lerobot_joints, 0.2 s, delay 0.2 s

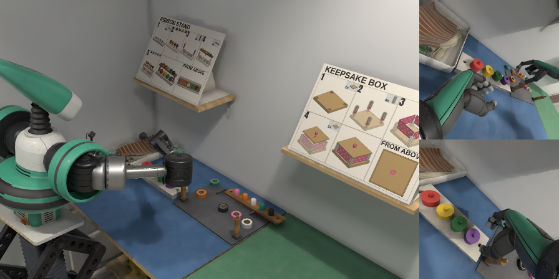R joints 91 41 -96 102 49 -63 70, 563 -87 120, 0 3 -100, 100 7 0, 48, tips 15 15 124, 24 78 125, 6 78 125, -10 40 66, -22 39 60. L joints 0 13 5 108 74 -63 29, 460 106 90, -6 -97 -24, -96 -1 26, 22, tips 15 -28 124, 21 -66 126, 4 -66 125, -13 -66 122, -27 -68 109. Torso joints 243. Base. Camera -641 -1279 1165, 68 56 -47, 64 -77 1
{"right_j1.pos": 90.6, "right_j2.pos": 40.6, "right_j3.pos": -96.1, "right_j4.pos": 102.2, "right_j5.pos": 48.7, "right_j6.pos": -62.6, "right_j7.pos": 69.9, "right_grip.pos": 50, "right_thumb_x.pos": 14.9, "right_thumb_y.pos": 15.3, "right_thumb_z.pos": 124.2, "right_index_x.pos": 24.0, "right_index_y.pos": 78.0, "right_index_z.pos": 125.1, "right_middle_x.pos": 6.1, "right_middle_y.pos": 77.8, "right_middle_z.pos": 124.9, "right_ring_x.pos": -10.2, "right_ring_y.pos": 40.2, "right_ring_z.pos": 66.2, "right_little_x.pos": -21.7, "right_little_y.pos": 38.7, "right_little_z.pos": 59.7, "left_j1.pos": 0.0, "left_j2.pos": 12.9, "left_j3.pos": 4.6, "left_j4.pos": 107.9, "left_j5.pos": 73.5, "left_j6.pos": -63.3, "left_j7.pos": 29.0, "left_grip.pos": 23, "left_thumb_x.pos": 15.0, "left_thumb_y.pos": -28.4, "left_thumb_z.pos": 123.9, "left_index_x.pos": 21.0, "left_index_y.pos": -65.5, "left_index_z.pos": 125.8, "left_middle_x.pos": 4.0, "left_middle_y.pos": -65.6, "left_middle_z.pos": 125.0, "left_ring_x.pos": -12.7, "left_ring_y.pos": -66.0, "left_ring_z.pos": 121.7, "left_little_x.pos": -27.3, "left_little_y.pos": -67.9, "left_little_z.pos": 109.2, "t1.pos": 242.9, "forward.pos": 0.0, "left.pos": 0.0, "turn_left.pos": 0.0}

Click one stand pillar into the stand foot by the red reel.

{"right_j1.pos": 91.4, "right_j2.pos": 51.4, "right_j3.pos": -94.6, "right_j4.pos": 110.1, "right_j5.pos": 49.0, "right_j6.pos": -66.5, "right_j7.pos": 72.1, "right_grip.pos": 44, "right_thumb_x.pos": 15.4, "right_thumb_y.pos": 20.7, "right_thumb_z.pos": 123.8, "right_index_x.pos": 23.5, "right_index_y.pos": 75.3, "right_index_z.pos": 124.5, "right_middle_x.pos": 6.1, "right_middle_y.pos": 75.1, "right_middle_z.pos": 124.4, "right_ring_x.pos": -10.3, "right_ring_y.pos": 40.2, "right_ring_z.pos": 65.2, "right_little_x.pos": -21.0, "right_little_y.pos": 39.2, "right_little_z.pos": 58.7, "left_j1.pos": 0.0, "left_j2.pos": 13.0, "left_j3.pos": 4.6, "left_j4.pos": 108.0, "left_j5.pos": 73.5, "left_j6.pos": -63.3, "left_j7.pos": 29.0, "left_grip.pos": 23, "left_thumb_x.pos": 15.0, "left_thumb_y.pos": -28.4, "left_thumb_z.pos": 123.9, "left_index_x.pos": 21.2, "left_index_y.pos": -65.3, "left_index_z.pos": 125.2, "left_middle_x.pos": 3.9, "left_middle_y.pos": -66.4, "left_middle_z.pos": 125.4, "left_ring_x.pos": -12.7, "left_ring_y.pos": -66.1, "left_ring_z.pos": 121.7, "left_little_x.pos": -27.2, "left_little_y.pos": -68.1, "left_little_z.pos": 109.3, "t1.pos": 242.8, "forward.pos": -0.2, "left.pos": 0.1, "turn_left.pos": 0.0}
